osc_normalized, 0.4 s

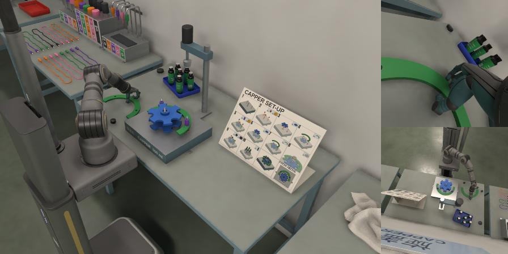R 502 404 -1, 0 0 -100, 100 5 0, 25, tips 13 13 90, 14 66 91, 5 36 63. Base. Camera -339 -947 1082, 54 56 -63, 73 -69 1

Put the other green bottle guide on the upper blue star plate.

[0.004, 0.001, 0.002, 0.000, 0.000, 0.000, 0.58, 0.000, 0.034, 0.000, 0.003, -0.042, 0.000, 0.000, 0.000, 0.000, 0.000, 0.000, 0.000]
